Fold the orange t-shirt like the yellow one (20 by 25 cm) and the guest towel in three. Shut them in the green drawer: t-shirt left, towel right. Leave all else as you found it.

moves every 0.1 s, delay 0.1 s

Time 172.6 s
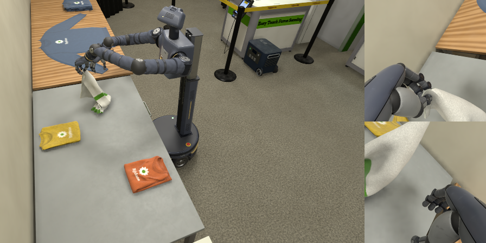C544 R364767644500600500419500441059t515510625i521584626m504584625r487585621l473587609e402746733 L354741596492600501599508486000t517452621i526444625m504444625r488449622l472448609e453698555

hold
hold
hold
hold
hold
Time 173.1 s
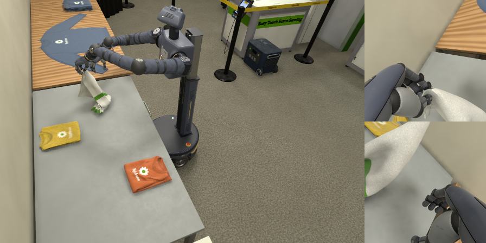C544 R364767644500600500419500441059t515510625i521584626m504584625r487585621l473587609e402746733 L354741596492600501599508486000t517452621i526444625m504444625r488449622l472448609e453698555

hold
hold
hold
hold
hold
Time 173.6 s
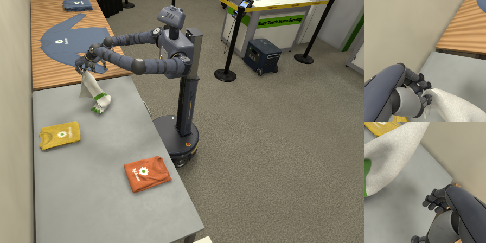C544 R364767644500600500419500441059t515510625i521584626m504584625r487585621l473587609e402746733 L354741596492600501599508486000t517452621i526444625m504444625r488449622l472448609e453698555

hold
hold
hold
hold
hold
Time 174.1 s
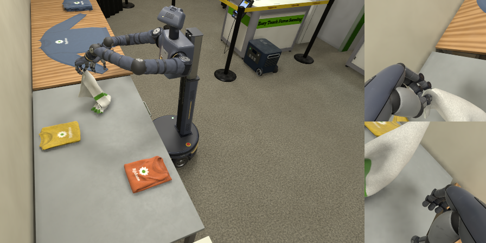C544 R364767644500600500419500441059t515510625i521584626m504584625r487585621l473587609e402746733 L354741596492600501599508486000t517452621i526444625m504444625r488449622l472448609e453698555

hold
hold
hold
hold
hold
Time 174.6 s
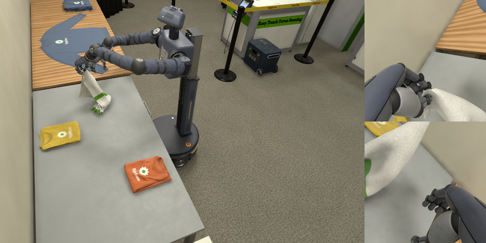C544 R364767644500600500419500441059t515510625i521584626m504584625r487585621l473587609e402746733 L354741596492600501599508486000t517452621i526444625m504444625r488449622l472448609e453698555

hold
hold
R497500499498501499500
R494501498496502497500
R491502497494502496500
